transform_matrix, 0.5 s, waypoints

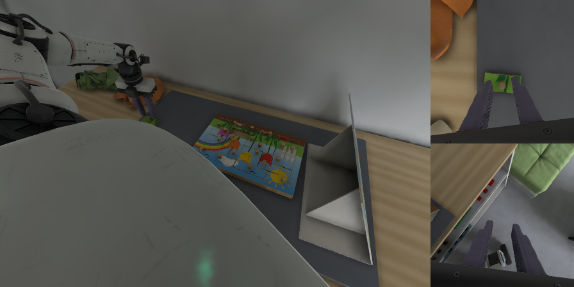R 360 -271 305, 22 -12 -97, -49 -87 0, 34. L 264 756 49, 9 8 -99, 66 -75 0, 34. Base. Head 55 47. Camera 115 65 570, 39 56 -73, 82 -57 0
right matrix: 0.843 -0.492 0.218 0.360 -0.477 -0.871 -0.119 -0.271 0.248 -0.003 -0.969 0.305; gripper: 0.034
left matrix: 0.745 0.660 0.094 0.264 0.656 -0.751 0.079 0.756 0.123 0.003 -0.992 0.049; gripper: 0.034
base: 0.000 0.000 0.000
head: 0.961 0.819

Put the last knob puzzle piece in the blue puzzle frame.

left matrix: 0.745 0.660 0.094 0.264 0.656 -0.751 0.079 0.756 0.123 0.002 -0.992 0.033; gripper: 0.025
